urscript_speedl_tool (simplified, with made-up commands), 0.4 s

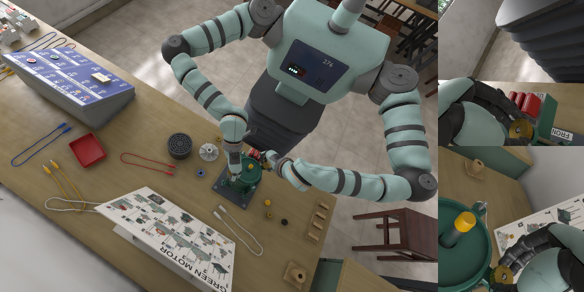R 147 686 242, -1 100 2, 16 2 -99, 18, tips 14 24 104, 20 54 105, 5 54 105. L 279 685 273, 1 100 -1, 41 -1 -91, 18, tips 13 -25 104, 20 -55 105, 5 -55 104. Base. Camera 1659, 13 89 44, 99 -15 0

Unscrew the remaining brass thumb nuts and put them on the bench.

right: speedl(in_tool([-0.003, -0.001, -0.001, 0.00, -0.02, -1.95]), a=5)
right: rq_move(247)
right: set_thumb([-0.001, 0.003, -0.001])
right: set_index([-0.001, -0.005, -0.003])
right: set_middle([0.000, -0.005, -0.001])
left: speedl(in_tool([0.002, 0.002, 0.002, -0.01, 0.02, -1.96]), a=5)
left: rq_move(247)
left: set_thumb([0.000, -0.004, 0.001])
left: set_index([-0.002, 0.005, -0.001])
left: set_middle([0.000, 0.003, 0.000])
set_base([0.000, 0.000, 0.000])
